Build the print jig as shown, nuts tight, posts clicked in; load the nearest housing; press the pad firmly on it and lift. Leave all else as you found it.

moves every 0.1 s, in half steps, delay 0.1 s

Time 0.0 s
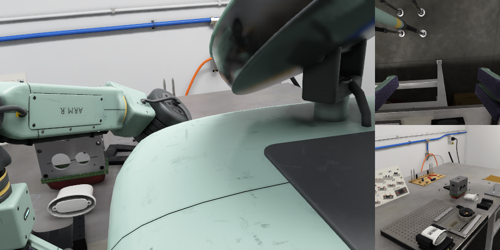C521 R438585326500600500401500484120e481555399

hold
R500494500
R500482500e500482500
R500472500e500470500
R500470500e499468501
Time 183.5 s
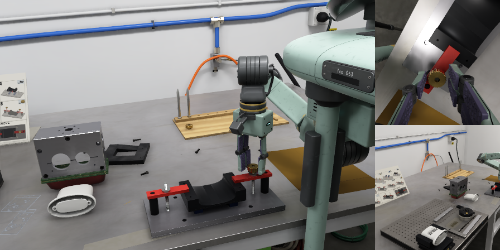C521 R534605444500600500419500559038e557568527

R500500500500392500500e504496502
R500500500500388500500e506494500
R500500500500390500500e496506501
R500500500500390500500e494506500
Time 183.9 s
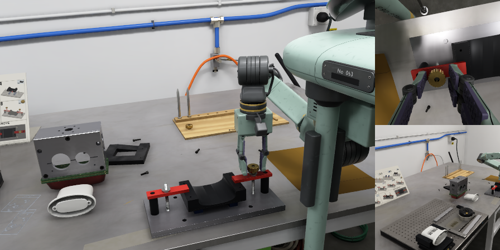C521 R534605444500600500401500485038e558567527

R500500500500390500500e499502501
R500500500500390500500e504496502
R500500500500388500500e506496500
R500500500500390500500e503498500
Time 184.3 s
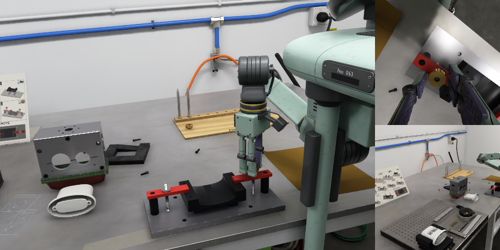C521 R534605444500600500441500419038e557568527

R500500500500390500500e497504500
R500500500500388500500e497502500
R500500500500390500500e500498500
R500500500500388500500e503496500
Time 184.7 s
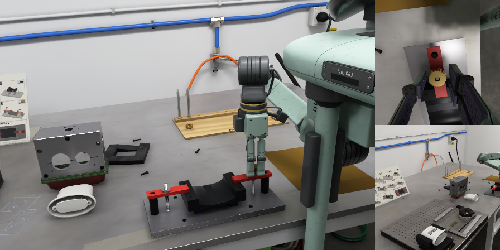C521 R534605444500600500517500402038e557568527

R500500500500390500500e483518499
R500500500500412500500
R499500499500454500500
hold
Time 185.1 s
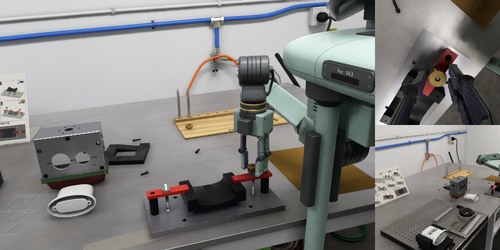C521 R534605444500600500575500434038e554572527

hold
R501500501500502500483
hold
hold
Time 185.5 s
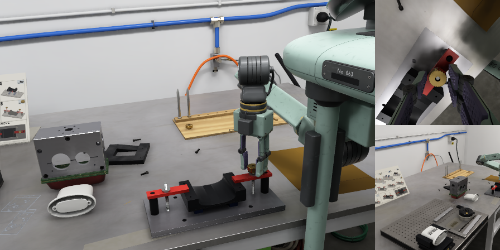C521 R534605444500600500576500435035e553573527

hold
hold
hold
hold
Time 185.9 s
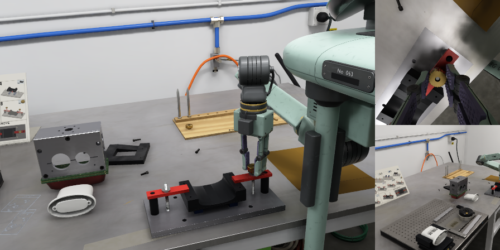C521 R534605444500600500576500435028e553573527

R500500500500500500490
R500500500500524500500
R500500500500566500500e548450503
R500500500500600500500
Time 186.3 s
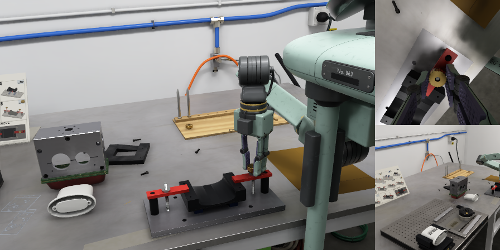C521 R534605444500600500568500427028e554572527

R500500500500612500500
R500500500500612500500e550448493
R500500500500614500500e527472494
R499500499500612500500e506492497
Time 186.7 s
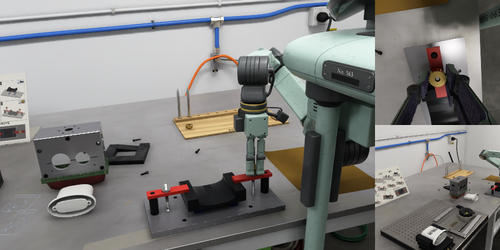C521 R534605444500600500494500400028e567558527

R499500499500612500500e500500500
R499500499500610500500e497500500
R499500499500612500500e496502501
R499500499500614500500e496504501
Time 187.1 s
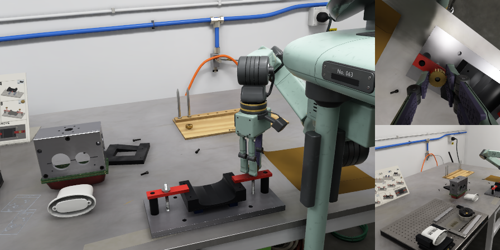C521 R534605444500600500424500435028e568557526

R499500499500612500500e496504501
R499500499500614500500e496504501
R497500500500612500500e496504501
R497500500500612500500e496504501
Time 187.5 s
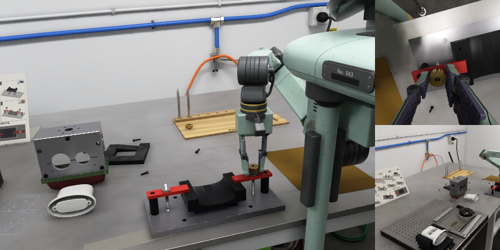C521 R535605444500600500401500511028e568558526

R497500500500612500500e496502501
R497500500500614500500e504494499
R497500500500614500500e507494499
R497500500500612500500e503498500
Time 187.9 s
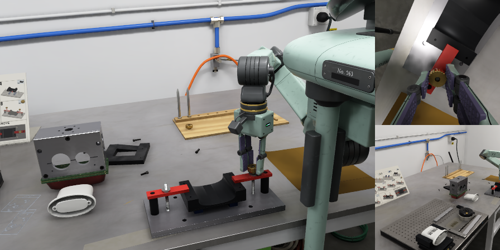C521 R535605444500600500440500580028e568557526

R497500500500612500500e497502500
R497500500500614500500e496504501
R497500500500612500500e496504501
R497500500500612500500e496504501
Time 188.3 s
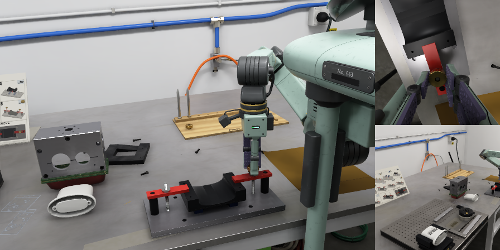C521 R535605444500600500516500599028e568557526

R497500500500612500500e496504501
R497500500500612500500e496504501
R499500501500612500500e509490498
R499500501500614500500e526474493
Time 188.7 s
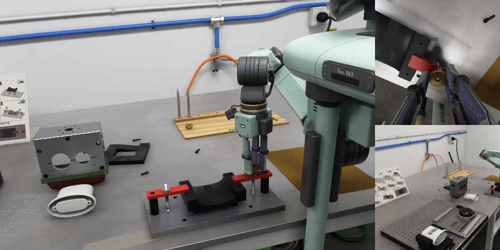C521 R534605444500600500583500556028e568558526

R499500501500614500500e536464489
R499500501500588500500e533466486
R499500501500544500500
hold
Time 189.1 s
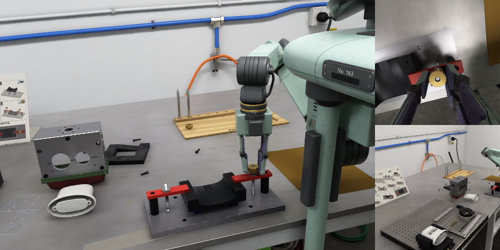C521 R534605444500600500600500490028e574551525

hold
R499500501500500500510
hold
hold
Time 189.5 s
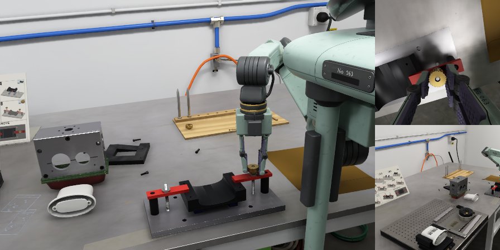C521 R534605444500600500599500488029e575550524

hold
R501500499501492501500
R501500499501454501500e465532509
R500500500500412500500
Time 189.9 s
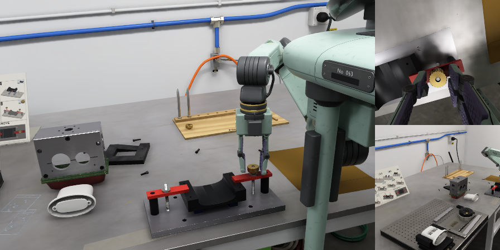C521 R534605444500600500600501493038e575551524

R497500500499392499500e424578517
R499500499500386500500
R500500500501388501500e448550501
R500500500503390500500e470526500
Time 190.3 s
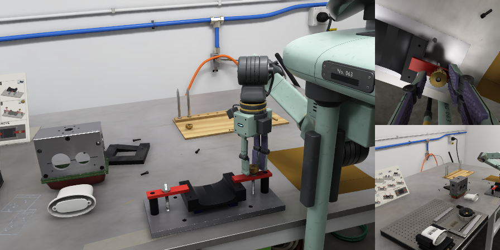C521 R534605443500600499576501566038e561565528

R500500500501390499500e489508499
R500500500500388500500e500500500
R500500500500388500500e504496502
R500500500500388500500e504494499
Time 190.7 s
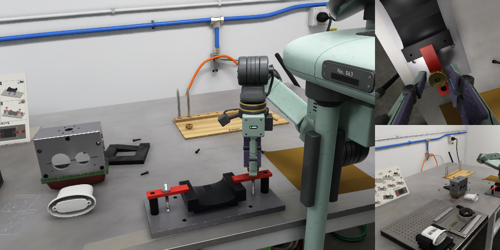C521 R534605444500600500505500600038e557568528

R500500500500388500500e504496499
R500500500500388500500e504496502
R500500500500386500500e504496502
R500500500500386500500e493508501
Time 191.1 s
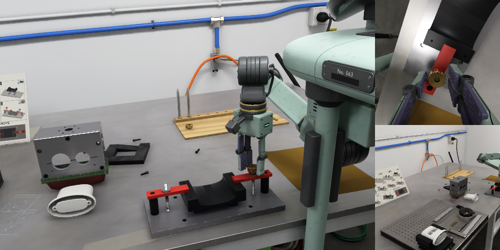C521 R534605444500600500431500573038e558568527

R500500500500386500500e493510501
R500500500500386500500e497504500
R500500500500390500500e503498500
R500500500500386500500e503496500
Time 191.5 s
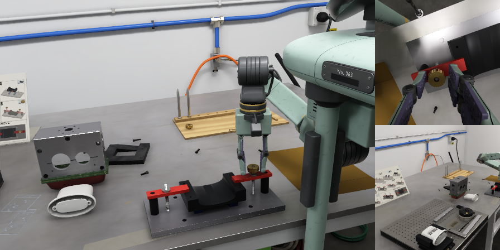C521 R534605444500600500400500500038e557569527

R500500500500386500500e503496500
R500500500500388500500e503496500
R500500500500386500500e497504500
R500500500500386500500e494506500
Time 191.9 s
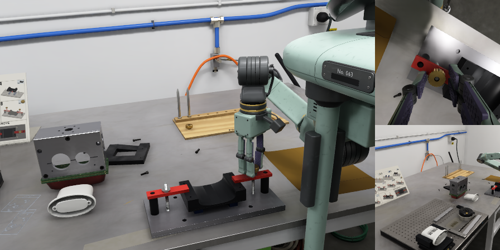C521 R534605444500600500432500427038e557568527

R500500500500386500500e497502500
R500500500500386500500e500498500
R500500500500388500500e503496500
R500500500500390500500e503498500
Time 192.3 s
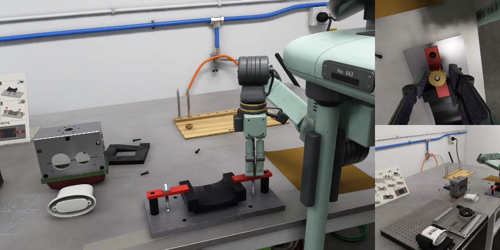C521 R534605444500600500507500400038e557569527

R500500500500388500500e497504500
R500500500500396500500e483518499
R500500500500434500500
R500500500500474500500
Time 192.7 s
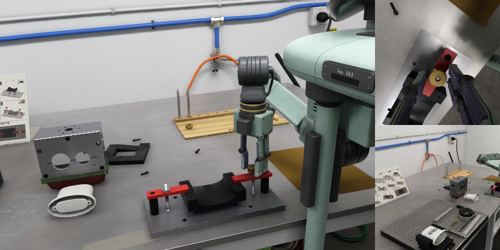C521 R534605444500600500574500432038e556570527

hold
R500500500500500500483
hold
hold
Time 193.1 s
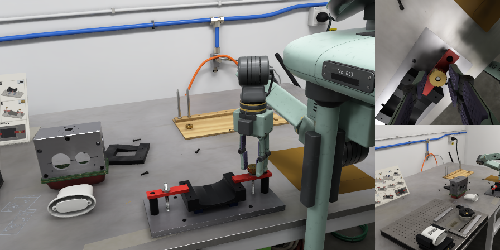C521 R534605444500600500577500436036e554572527

hold
hold
hold
R500500500501508501500
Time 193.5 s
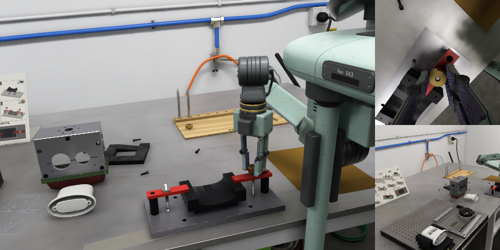C521 R534605444500600500577500436028e554572527

R500500500501546501490
R500500500500586500500e561438502
R500500500500606500500
R500500500500614500500e561436491
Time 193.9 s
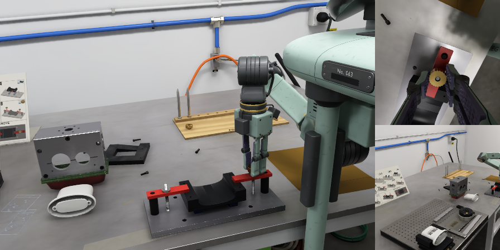C521 R534605444500600500545500411028e560566527

R500500500500614500500e532468493
R500500500500612500500e506492497
R500500500500614500500e499500499
R499500499500610500500e494502500
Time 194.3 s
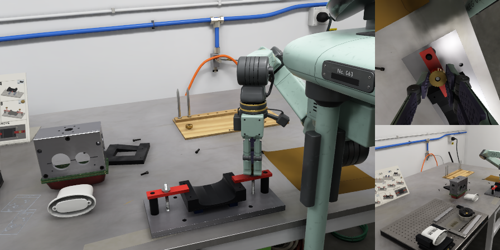C521 R534605444500600500466500406028e568557527

R499500499500612500500e496502498
R499500499500614500500e494504500
R499500499500614500500e496502498
R499500499500614500500e494502500
